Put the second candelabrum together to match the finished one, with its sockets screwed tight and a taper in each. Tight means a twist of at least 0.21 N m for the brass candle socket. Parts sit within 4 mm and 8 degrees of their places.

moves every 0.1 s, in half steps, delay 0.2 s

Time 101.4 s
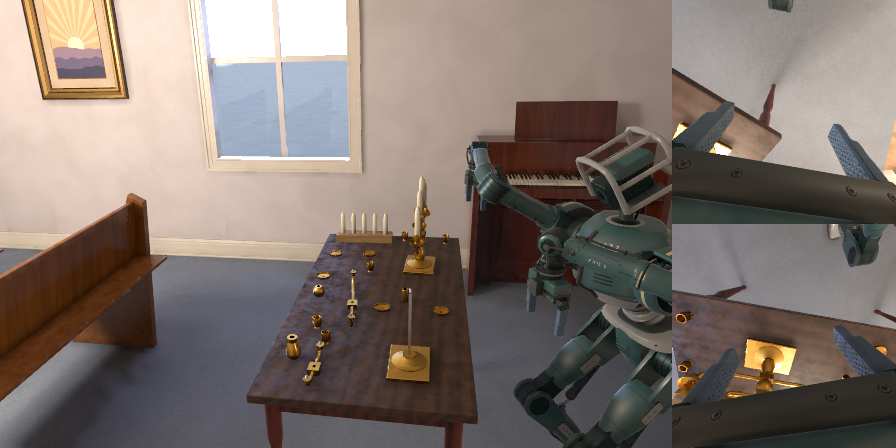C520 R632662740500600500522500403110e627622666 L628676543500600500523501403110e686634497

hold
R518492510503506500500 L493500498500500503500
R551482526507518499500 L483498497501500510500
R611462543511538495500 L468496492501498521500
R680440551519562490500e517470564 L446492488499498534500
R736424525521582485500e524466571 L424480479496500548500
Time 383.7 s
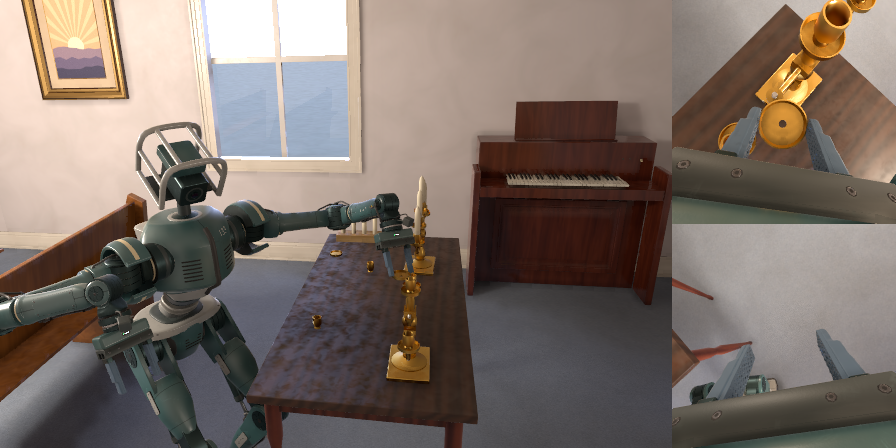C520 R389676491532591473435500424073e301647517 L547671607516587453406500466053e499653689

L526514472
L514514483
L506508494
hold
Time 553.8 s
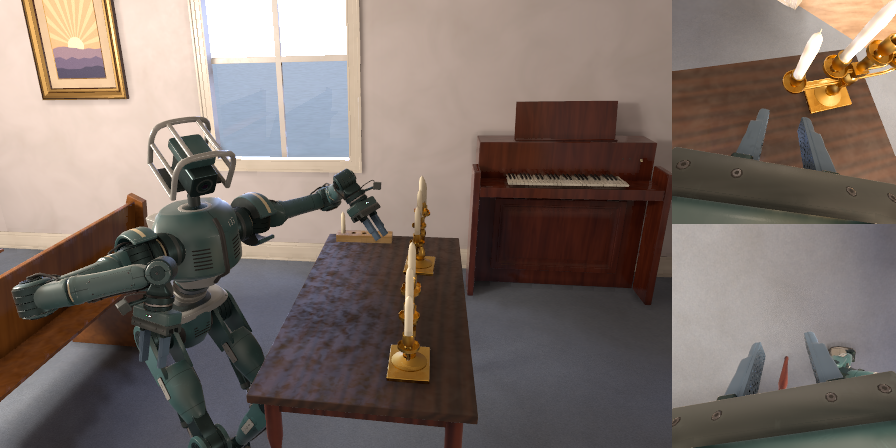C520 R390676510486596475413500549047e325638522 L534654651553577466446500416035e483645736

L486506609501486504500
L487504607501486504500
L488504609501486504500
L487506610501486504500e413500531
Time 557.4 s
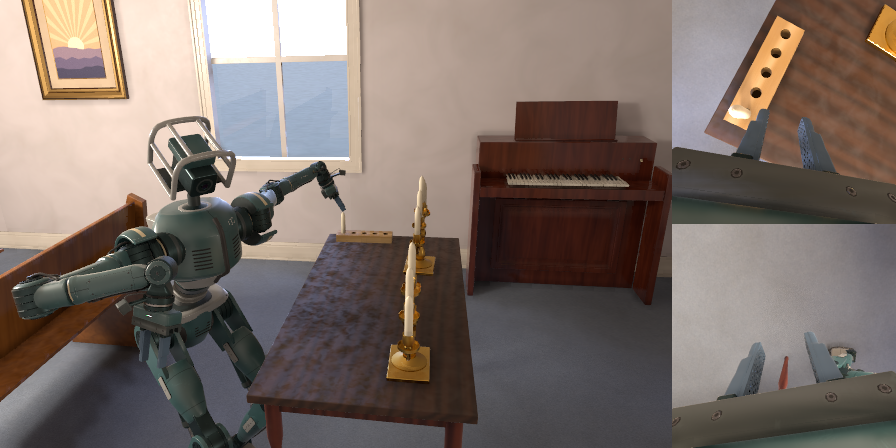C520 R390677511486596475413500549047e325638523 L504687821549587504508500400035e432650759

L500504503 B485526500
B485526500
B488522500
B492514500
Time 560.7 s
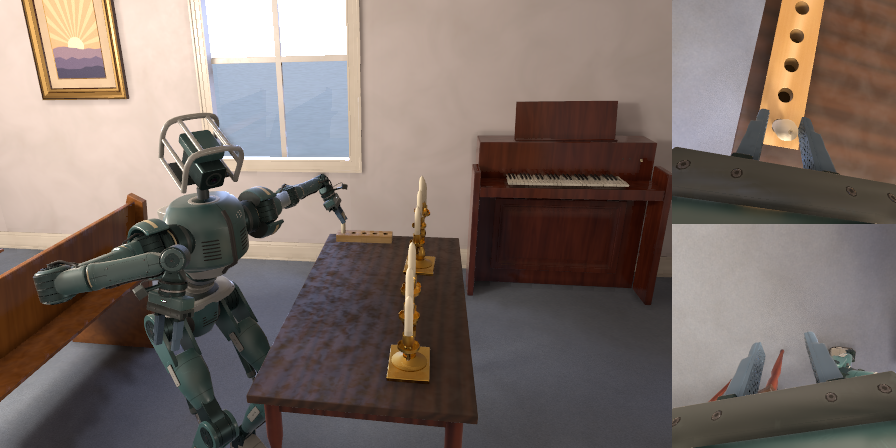C520 R393676527486596475413500549047e328638539 L504709836549587491483500401035e446658773

L499500501500500500465
hold
hold
hold
hold
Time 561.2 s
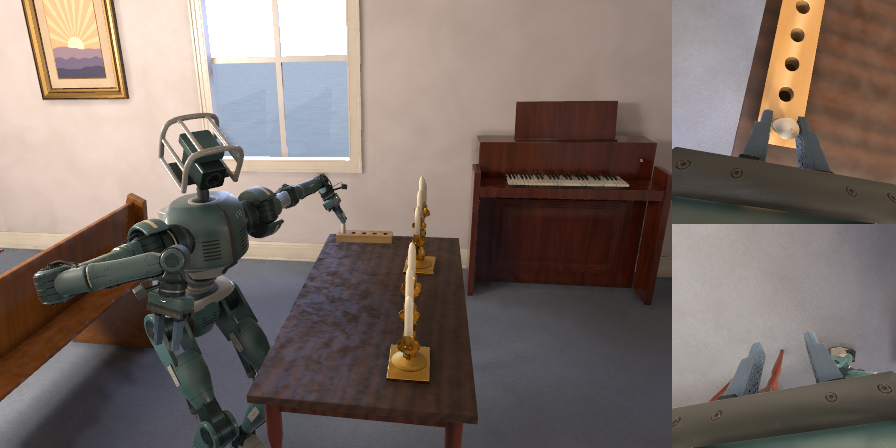C520 R393676527486596475413500549047e328638539 L504709836549587491483500401021e446658773

hold
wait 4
L500492500
L500478500
L500454500
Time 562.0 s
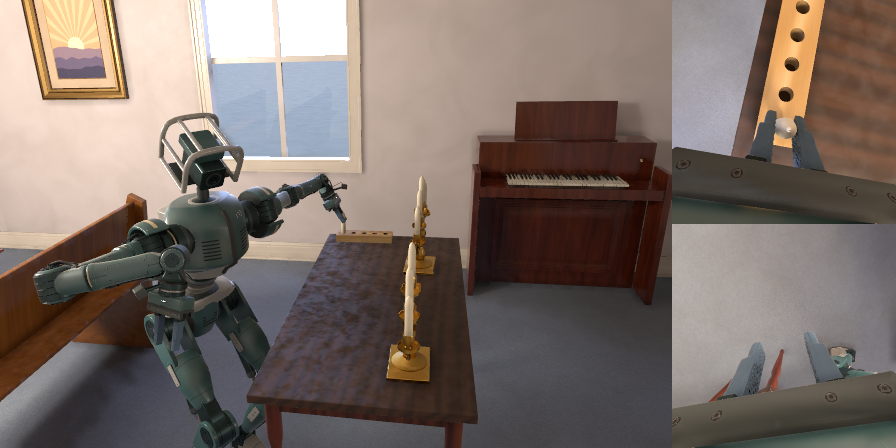C520 R393676527486596474413500549047e328638539 L504708836549587491483500401019e446657773

L501426499
L503416483
L506426460500502500500
L509440441499504499500e435498505
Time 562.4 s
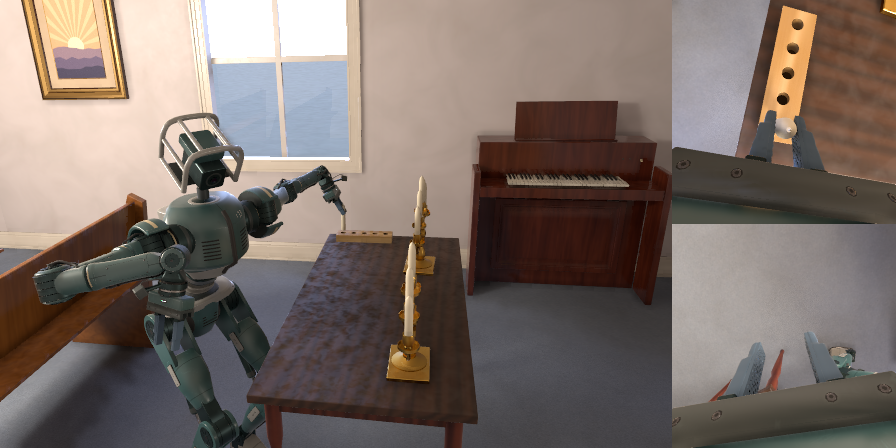C520 R393676527486596474413500549047e328638539 L505694835549587492483500401019e441651774

L515456418499506499500e434508500
L516470401499506499500e438514499
L516476396497506500500
L517478394497506500500
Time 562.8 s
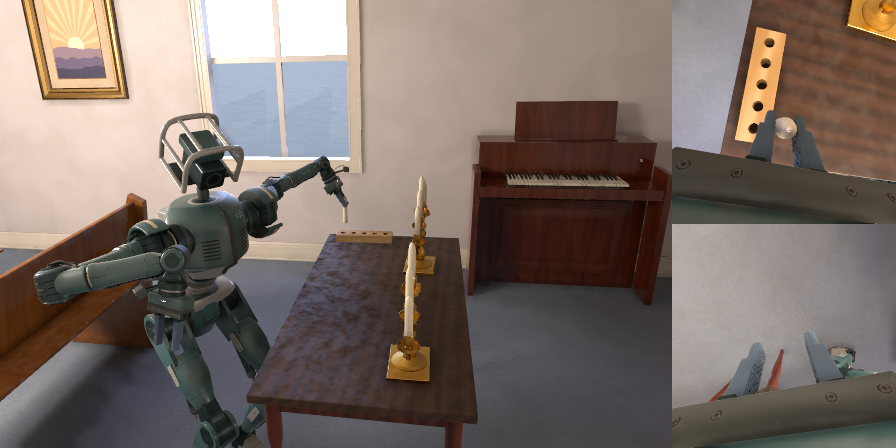C520 R393676527486596474413500549047e328637539 L508684818549587490480501402019e426652774

L519478393499508501500
L519476396500508500500
L519474396499506499500e487498498
L519474396497506500500e497498500
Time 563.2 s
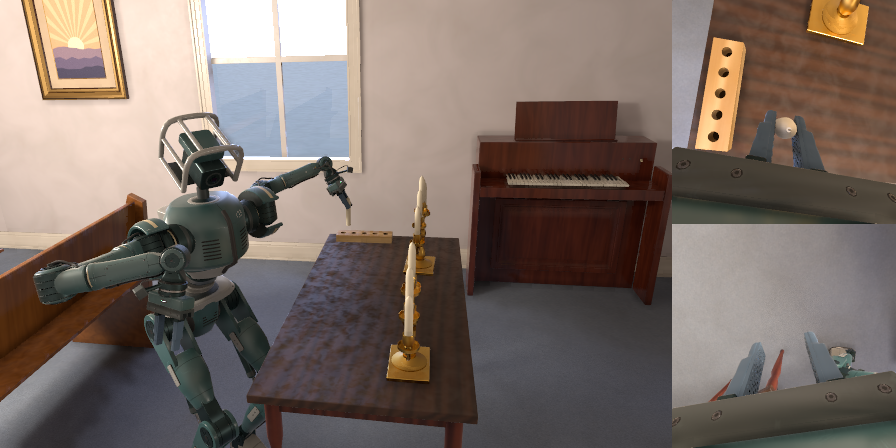C520 R393676527486596474413500549047e327637539 L512677792548587488474501403019e419652773

L519476396499508501500e507496502
L520476394500508500500
L519476396499506499500
L517474397499506499500
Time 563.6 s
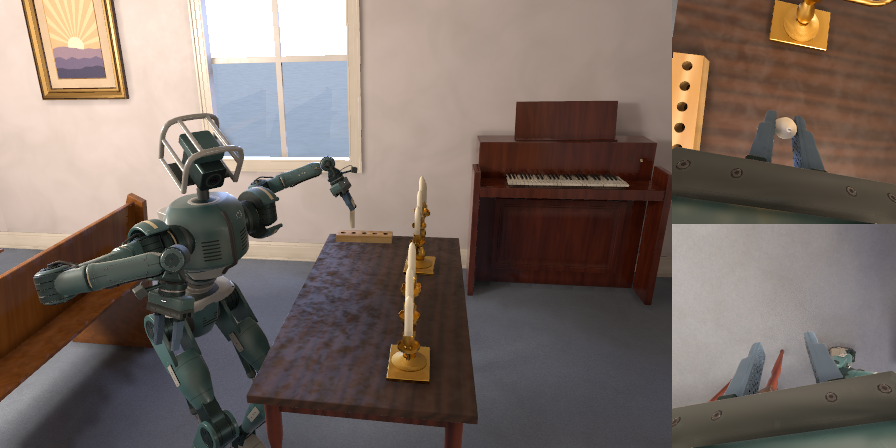C520 R393676527486596474413500549047e328638539 L515673772547587486470501405019e419650774

L519474396500506500500
L519476396499506501500e540488506
L519476396497508500500
L519474398499508499500
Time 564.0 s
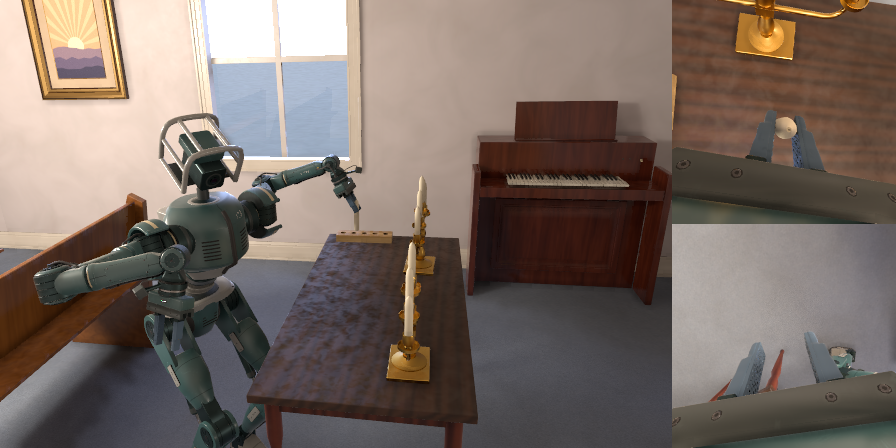C520 R393676527486596474413500549047e328638539 L519667749547587484466500406019e426646774

L517474397500506500500
L517476397500506500500
L517476397500506500500e582484490
L519474396500506500500e594492484
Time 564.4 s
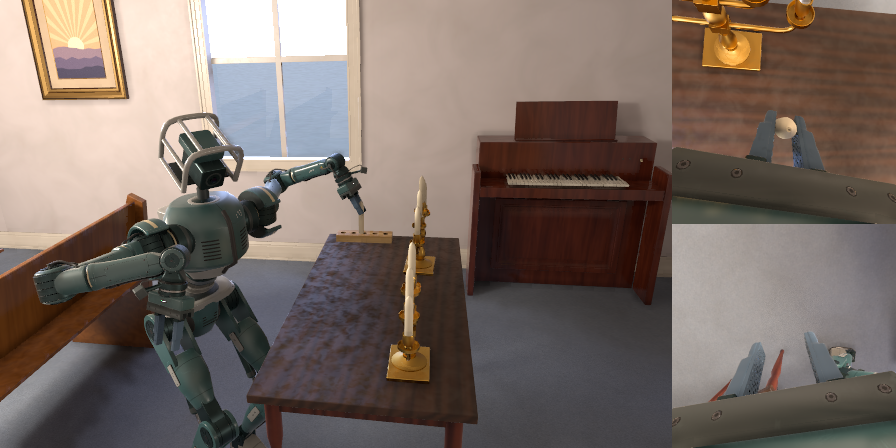C520 R393676527486596474413500549047e328637539 L524661723546587481461500408019e440641774

L520474397500506500500
L519476396499506499500
L517476397499506499500
L517474397500508500500
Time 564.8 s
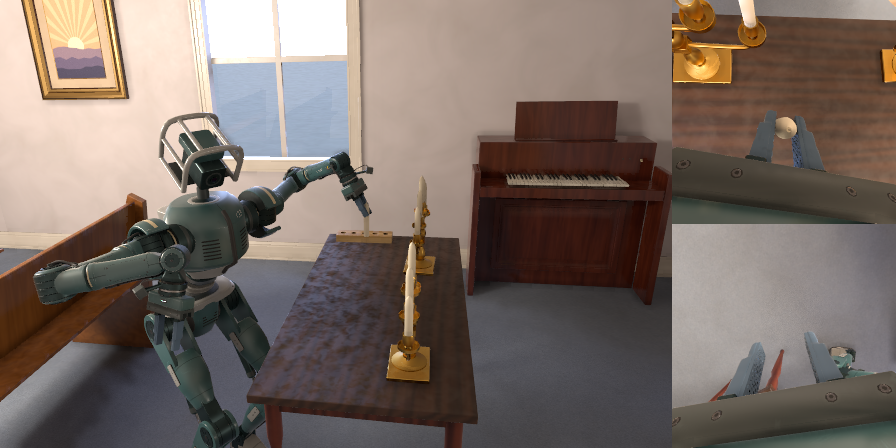C520 R393676527486596474413500549047e328637539 L528655700545587479457500410019e461640769

L519474396500508500500
L519474396500506500500
L519474396500506500500
L519474396499506499500
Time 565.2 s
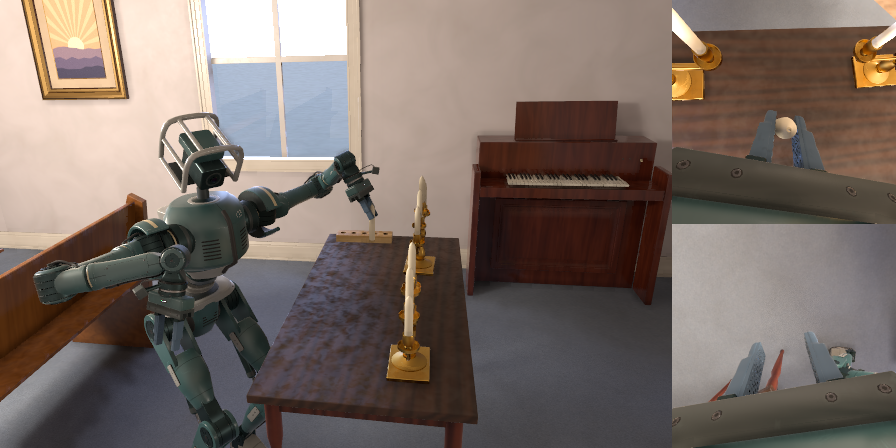C520 R393676527486596474413500549047e327637539 L531650680544587477453500412019e487644752

Re500502500 L517476394499506499500e570502394
Re500502500 L517476394500506497500e551480403
L517474394500506497500e535460416
L519474396499506499500e525452420
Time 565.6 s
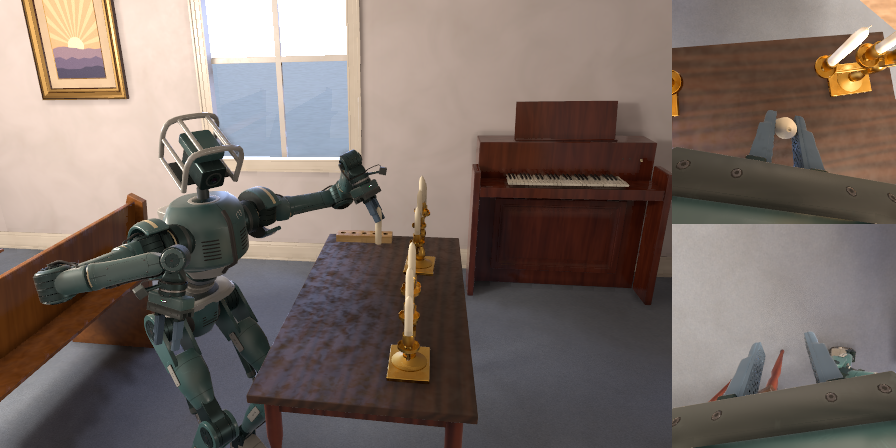C520 R393676527486596474413500549047e328638539 L535645657543587475449500414019e503645728

L519474398500506500500e521462413
L517474397499508499500e517472406
L519474396499508499500e510476404
L519474396499506499500e502470404
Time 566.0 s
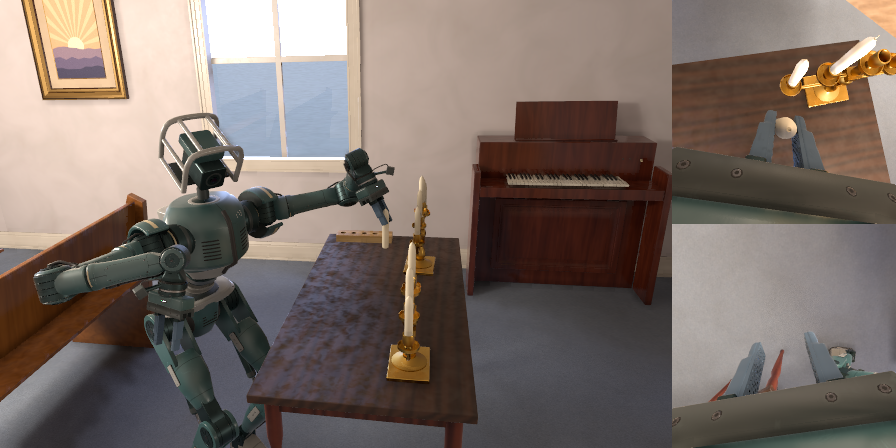C520 R393676527486596474413500549047e328638539 L540639631541587473444500417019e508636708

L519476396499506499500
L519476396499506499500
L519478396499506499500
L519482396499508499500
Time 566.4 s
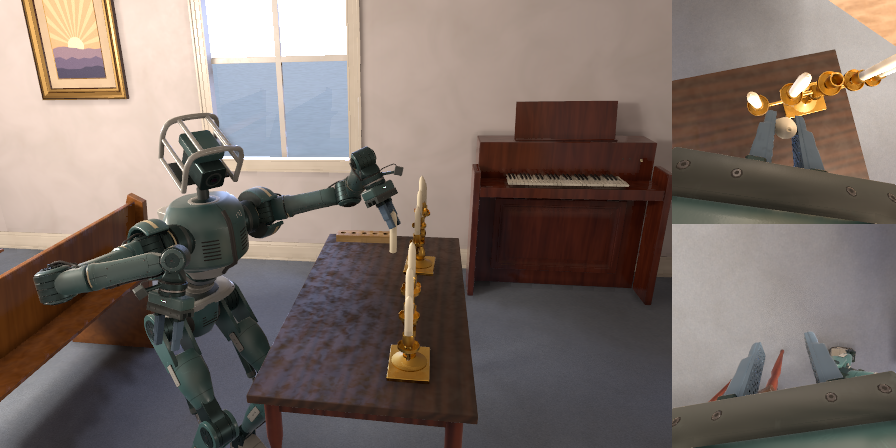C520 R393676527486596474413500549047e328638539 L543633608540587471441500419019e507629686

L519494401499508499500
L517510414499508499500
L512522446499506499500
L509526478497504500500
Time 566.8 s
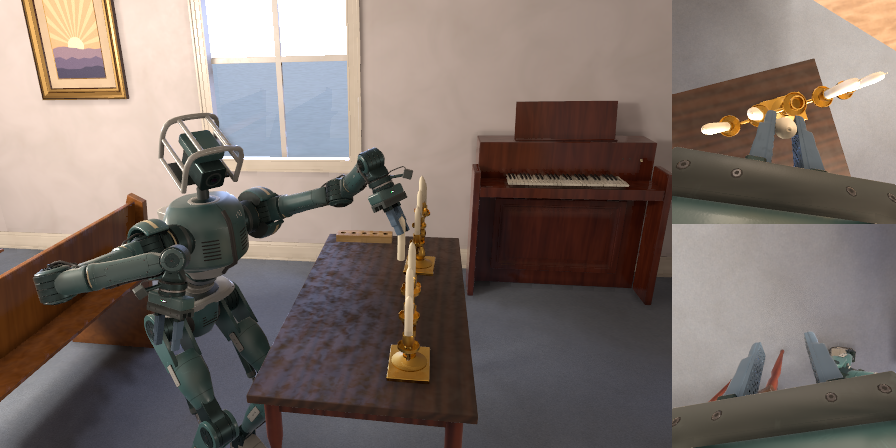C520 R393676527486596474413500549047e328638539 L546633589539587470437501422019e499623665

L504518496497502500500
L503508500
hold
L500500500
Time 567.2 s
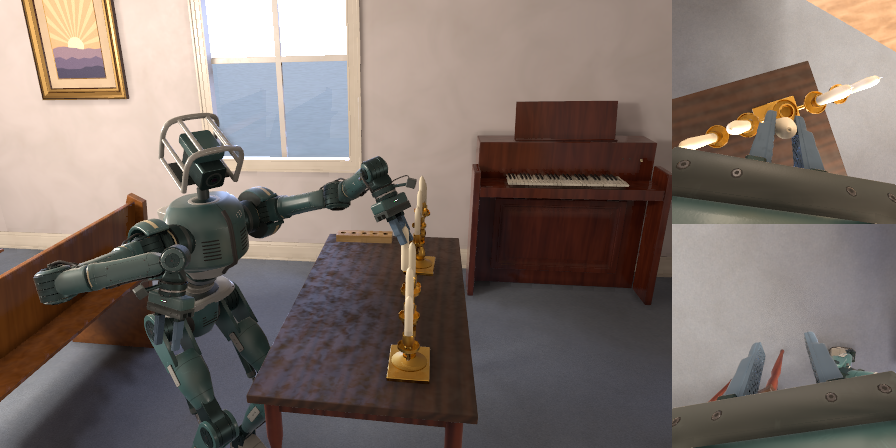C520 R393676527486596474413500549047e328638539 L547636586539587468436500423019e499625664

hold
L503502494
L507504485
L513506473
L515508469
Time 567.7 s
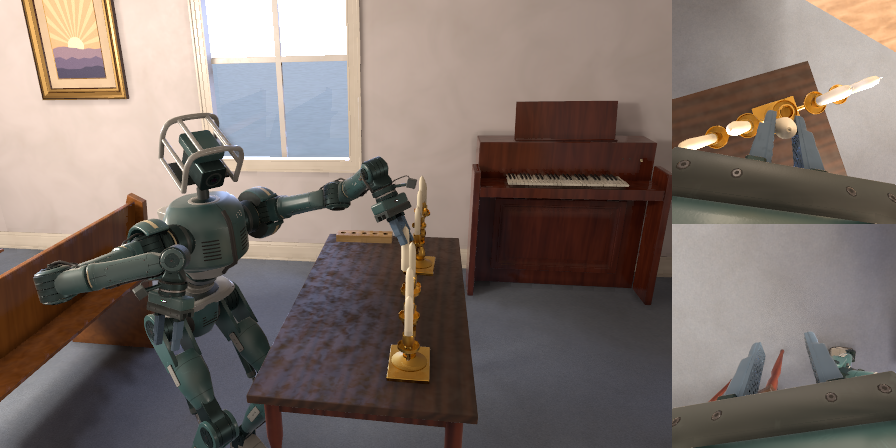C520 R393676527486596474413500549047e328638539 L548637585538587468436500423019e497625661

L510508476
L506510486
hold
hold
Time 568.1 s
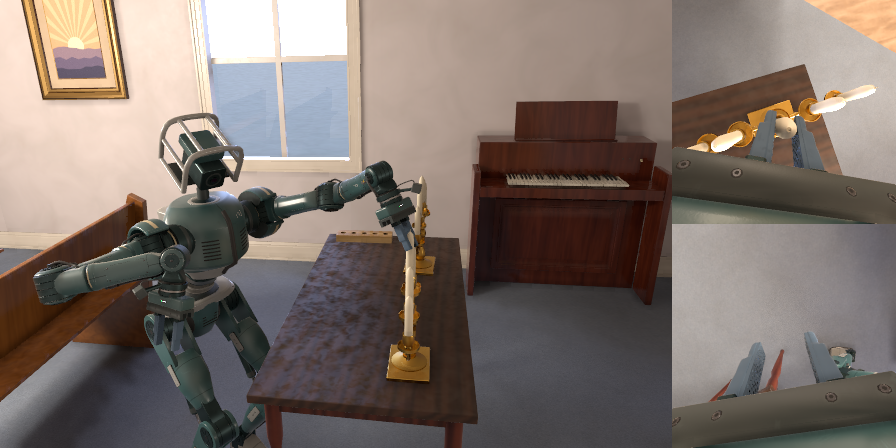C520 R393676527486596475413500549047e328638539 L550639580538587468436500423019e492623654

hold
hold
L501504501
L501506501
L500508500
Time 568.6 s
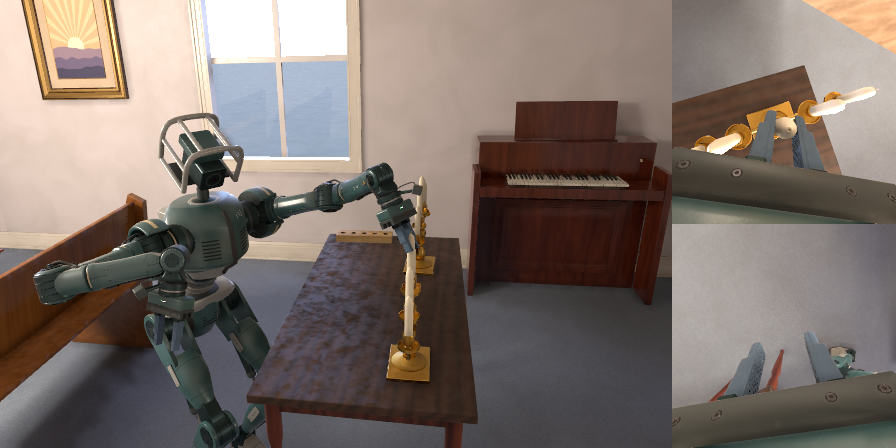C520 R393676527486596475413500549047e328638539 L550639580538587468436500423019e493623655

L500510500
L500510500
L500510500
L500512500
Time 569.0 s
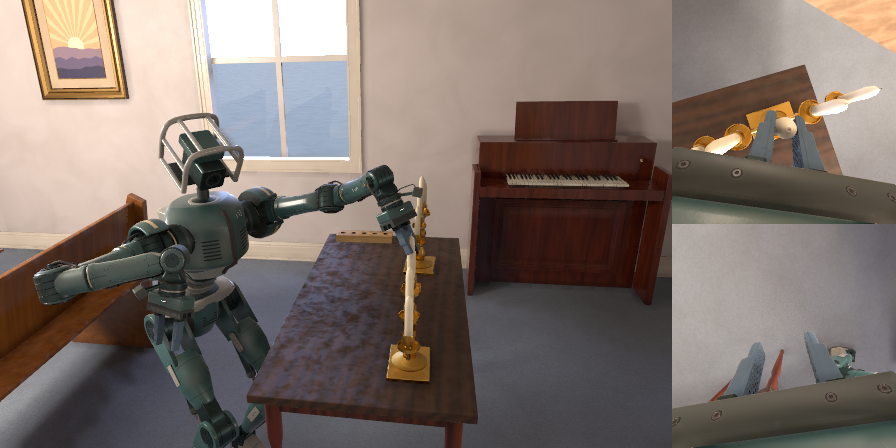C520 R393676527486596475413500549047e328638539 L550641580538587468436500423019e494625656

L500512500
L501510501
L501510501
L500510500
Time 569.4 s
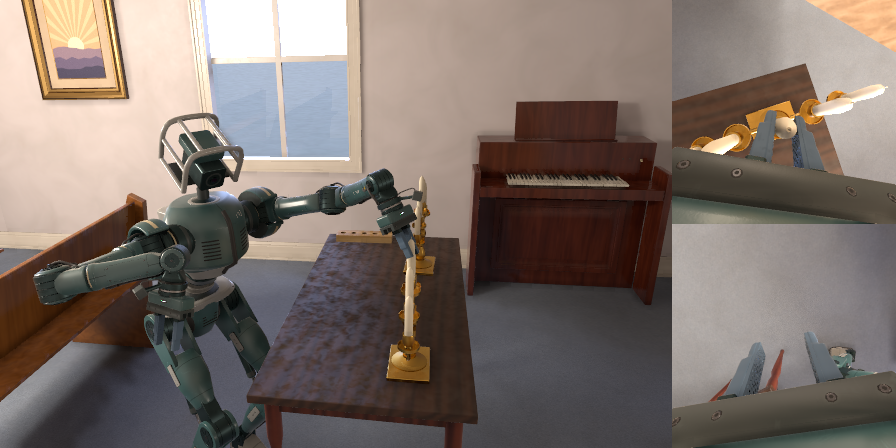C520 R393676527486596475413500549047e328638539 L550644580538587468436500423019e495627657

L500510500
L500510500
L501508501
hold
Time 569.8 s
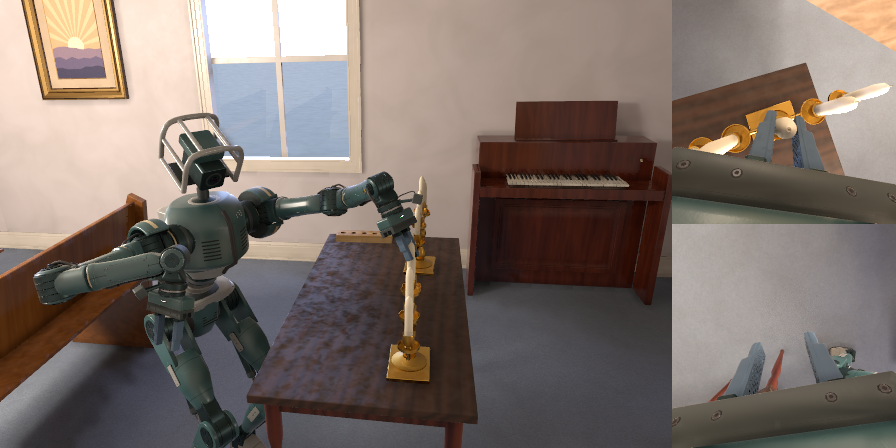C520 R393676527486596475413500549047e328638539 L550646580538587468436500423019e496628658

hold
L500500500500500500500
hold
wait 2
L500502500500500500516
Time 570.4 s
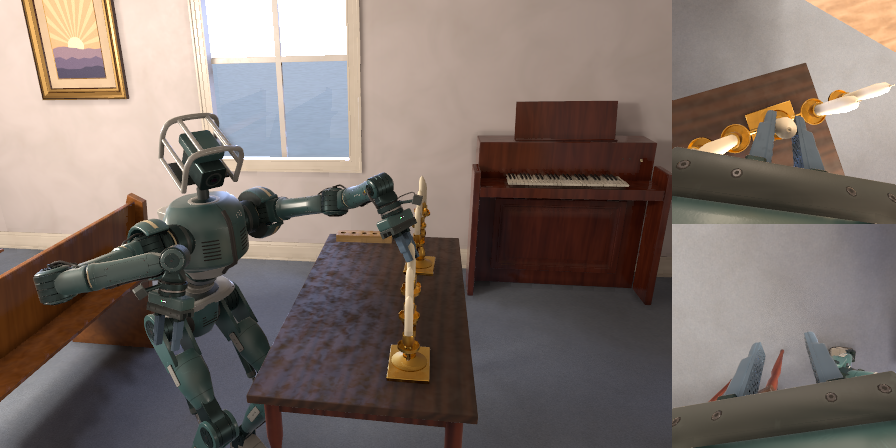C520 R393676527486596475413500549047e328638539 L550646580539586467436500423019e497629658

L501502499
L501504499
hold
hold
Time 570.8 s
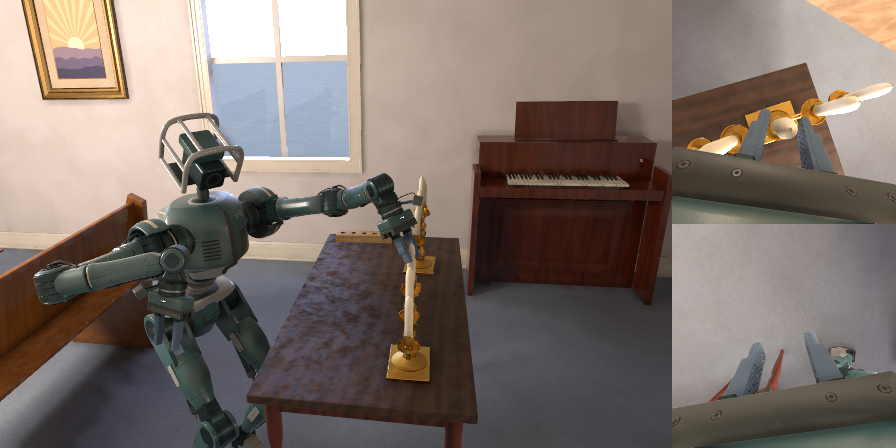C520 R393676527486596475413500549047e328638539 L551646580538586467436500423035e497629658

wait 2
L493494507
L483488517
L471476533
L460466550
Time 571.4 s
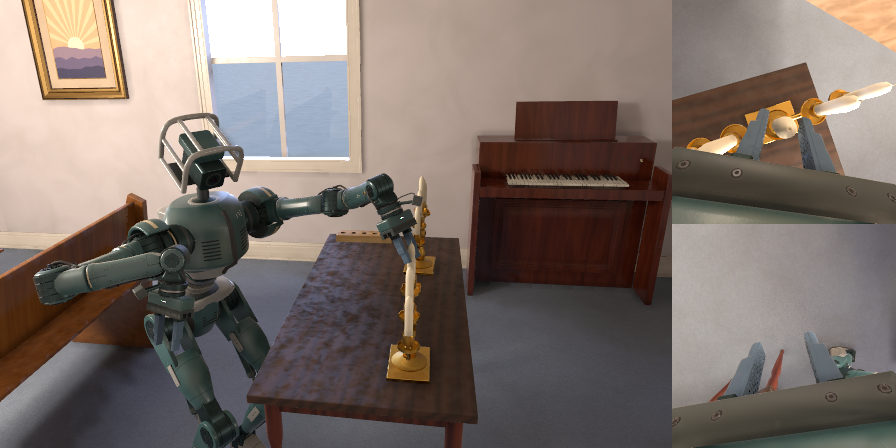C520 R393676527486596475413500549047e328638539 L549645581539586467436500423035e498629661

L454458564
L451454570501500501500
L449452571
L449454571
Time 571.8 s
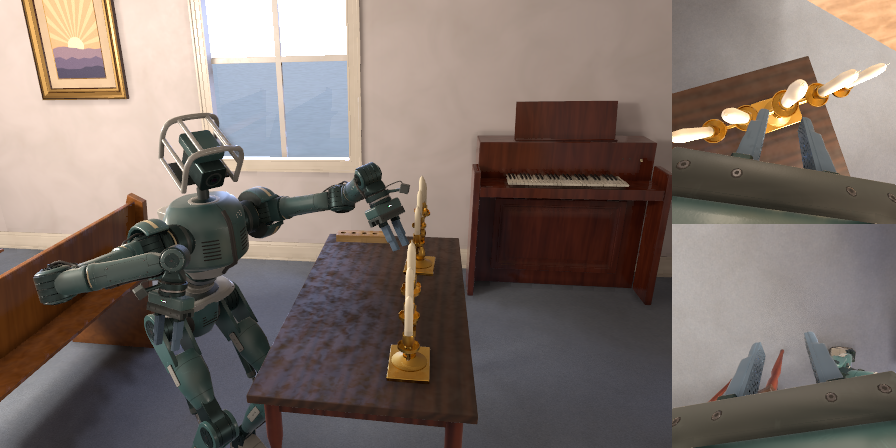C520 R393676527486596475413500549047e328638539 L541638592539586467436500423035e504628674

L455454569e505474557
L459458562e499464557
L467470546e495466547
L478482529e494472531
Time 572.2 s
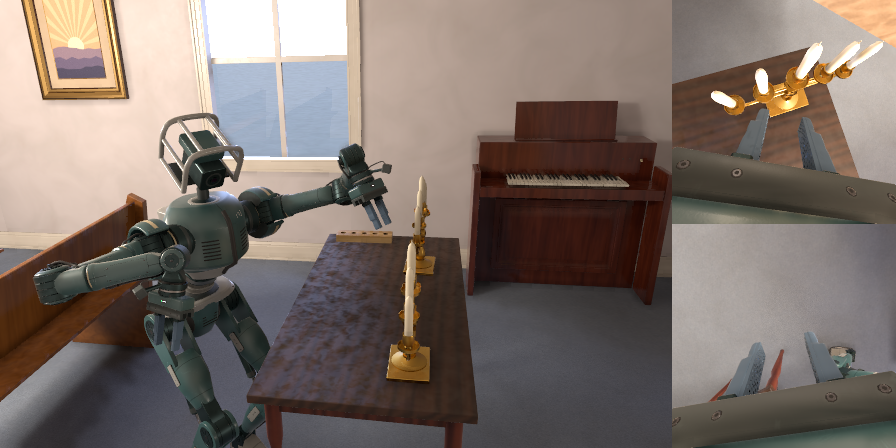C520 R393676527486596475413500549047e328638539 L529626609539586467436500423035e505623687

L491492514e496484515
hold
hold
hold
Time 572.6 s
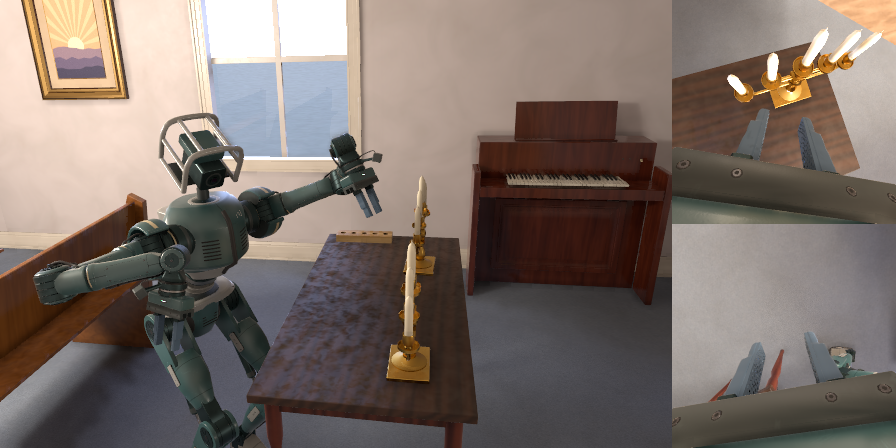C520 R393676527486596475413500549047e328638539 L526624613539586468436500423035e505620692

L503514500499496499465
L506532500497494494500
L510560502493488490500
L514582503490482487500
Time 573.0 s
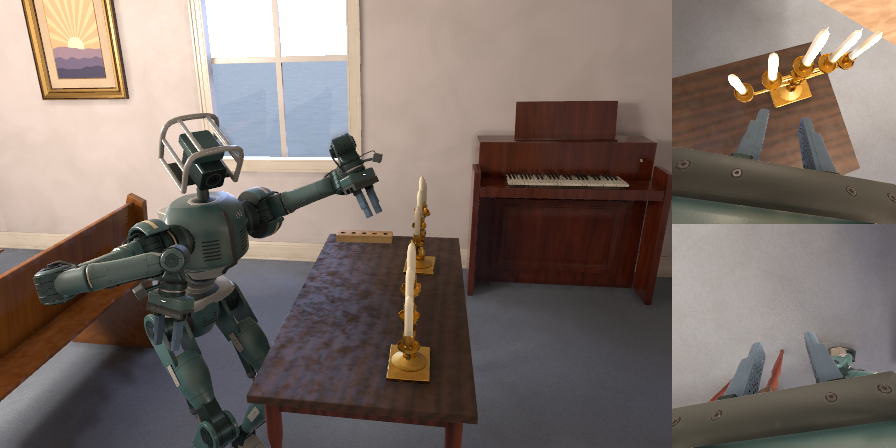C520 R393676527486596475413500549047e328638539 L527626613540586468437500422027e505622693

L518598502488480484500
L518604502488480481500
L518604505490478481500
L518604505490478481500
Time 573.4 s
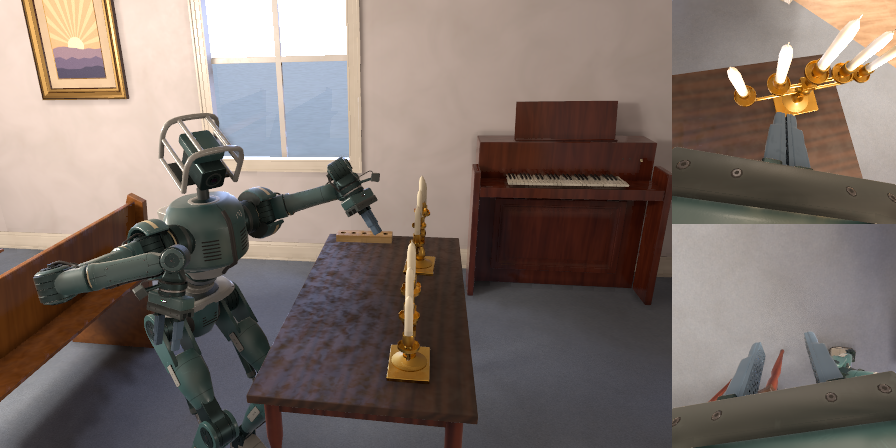C520 R393676527486596475413500549047e328638539 L530645613553578468448500414000e508633700

L520604503490478481500
L518604505492478480500
L518604505492478480500e503542492
L518602505495478480500
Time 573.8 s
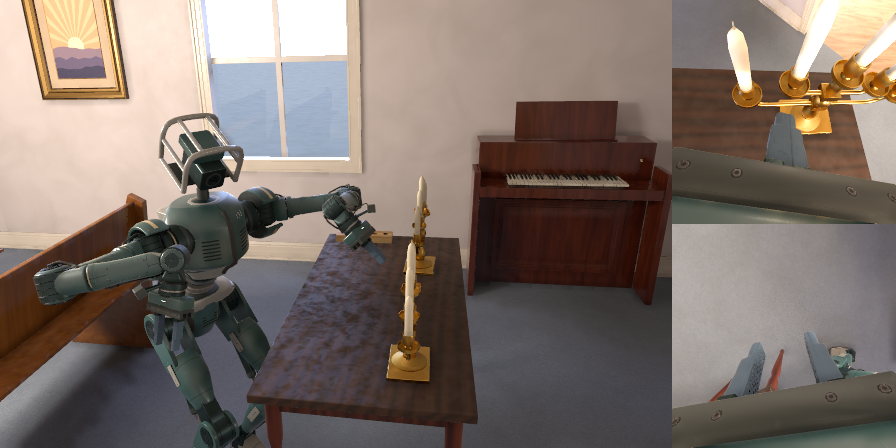C520 R393676527486596475413500549047e328638539 L535671614571565474466500406000e510644702

L521596505495480480500
L524588505496482482500
L531568500499486487500
L538544496499492493500
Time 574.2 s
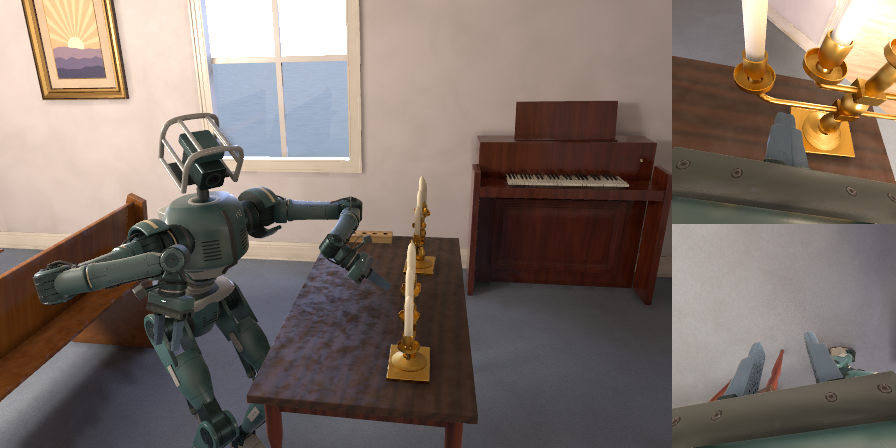C520 R393676527486596475413500549047e328638539 L539690615582555483479500402000e509654697

L540526495
L535516496499500499500
L531508495
L526506495500500500500
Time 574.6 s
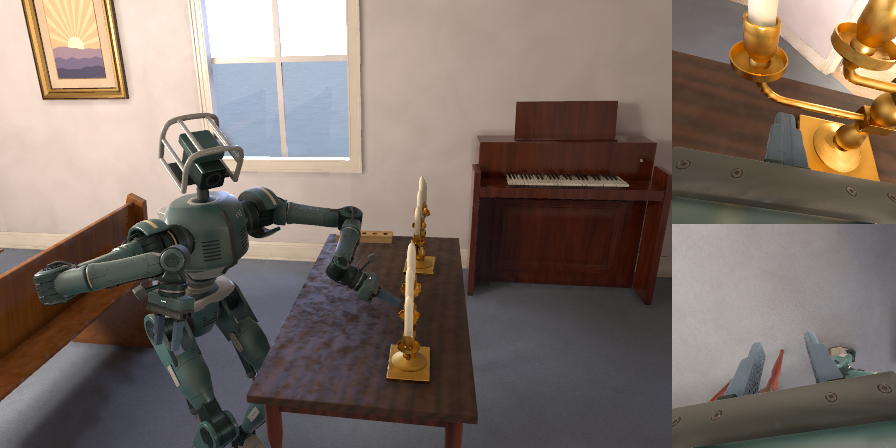C520 R393676527486596475413500549047e328638539 L547699615585550487485500401000e509658695

L514504497
hold
hold
hold
